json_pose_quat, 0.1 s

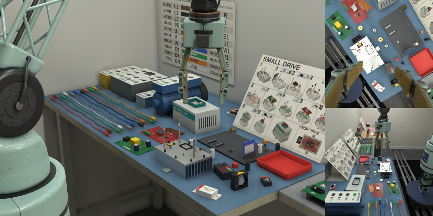R 687 146 243, 0 2 -100, 74 -67 -1, 97. Base. Camera -235 -977 734, 53 78 -34, 82 -57 -3
{"arm": {"position": [0.687, 0.146, 0.243], "rotation": [0.009, -0.913, -0.407, -0.004], "gripper": 0.097}, "base": [0.000, 0.000, 0.000]}

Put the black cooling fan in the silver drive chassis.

{"arm": {"position": [0.686, 0.079, 0.195], "rotation": [0.001, -0.857, -0.516, -0.002], "gripper": 0.066}}
